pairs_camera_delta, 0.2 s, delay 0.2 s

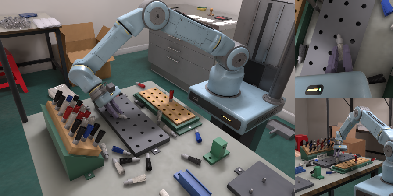R -114 61 783, 62 78 8, -48 45 -75, 13. Base. Camera 1307, 3 -85 -53

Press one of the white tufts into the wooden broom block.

position x=+16 y=-40 z=-19 rotation rx=+5.2 ry=+1.1 rz=+4.8 grip=-13 | base forward=+0 left=+0 turn_left=+0.0
